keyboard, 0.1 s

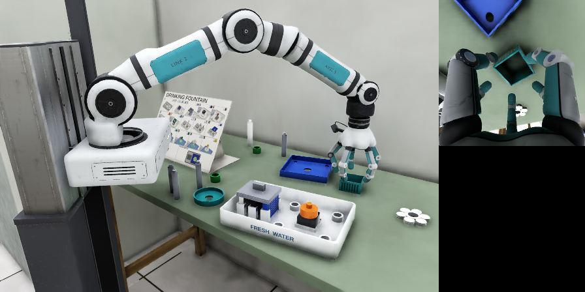R 403 443 945, -1 100 0, 86 0 -52, 86, tips 0 -51 146, 48 -15 146, 30 42 146, -30 41 146, -49 -16 147. Base. Camera 506, -1 34 94, 100 4 0

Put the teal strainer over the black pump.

> d1 f1 w1
